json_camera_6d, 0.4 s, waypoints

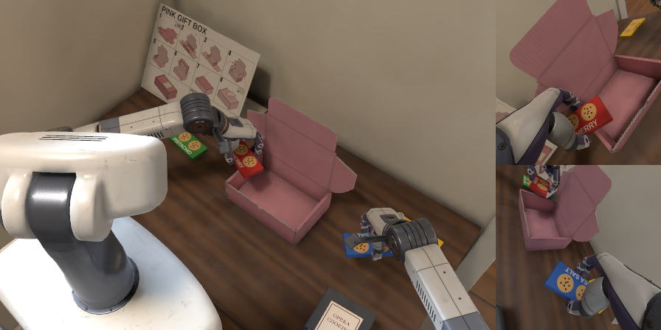R 278 174 1096, 1 61 79, -5 -79 61, 52, tips 15 12 124, 24 80 126, 6 79 125, -10 43 56, -22 42 50. L -13 -25 1258, 1 62 79, -88 38 -29, 52, tips 15 -13 125, 24 -80 125, 6 -80 125, -11 -43 56, -22 -42 51. Base. Camera 1866, -1 -61 -79
{"right": {"position": [0.278, 0.174, 1.096], "rotation": [-0.999, 0.039, -0.023, -0.045, -0.790, 0.612], "gripper": 0.052, "thumb": [0.015, 0.012, 0.124], "index": [0.024, 0.080, 0.126], "middle": [0.006, 0.079, 0.125], "ring": [-0.010, 0.043, 0.056], "little": [-0.022, 0.042, 0.050]}, "left": {"position": [-0.013, -0.025, 1.258], "rotation": [0.483, 0.686, -0.544, -0.875, 0.385, -0.292], "gripper": 0.052, "thumb": [0.015, -0.013, 0.125], "index": [0.024, -0.080, 0.125], "middle": [0.006, -0.080, 0.125], "ring": [-0.011, -0.043, 0.056], "little": [-0.022, -0.042, 0.051]}, "base": [0.000, 0.000, 0.000]}

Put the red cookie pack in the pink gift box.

{"right": {"position": [0.249, 0.159, 1.105], "rotation": [-0.958, -0.222, 0.180, 0.286, -0.759, 0.585], "gripper": 0.037, "thumb": [0.015, 0.024, 0.123], "index": [0.023, 0.074, 0.125], "middle": [0.006, 0.072, 0.124], "ring": [-0.010, 0.044, 0.055], "little": [-0.021, 0.042, 0.050]}, "left": {"position": [0.061, 0.026, 1.236], "rotation": [0.702, 0.558, -0.443, -0.712, 0.559, -0.425], "gripper": 0.037, "thumb": [0.016, -0.025, 0.124], "index": [0.023, -0.074, 0.125], "middle": [0.006, -0.075, 0.124], "ring": [-0.011, -0.044, 0.055], "little": [-0.021, -0.041, 0.051]}, "base": [0.000, 0.000, 0.000]}
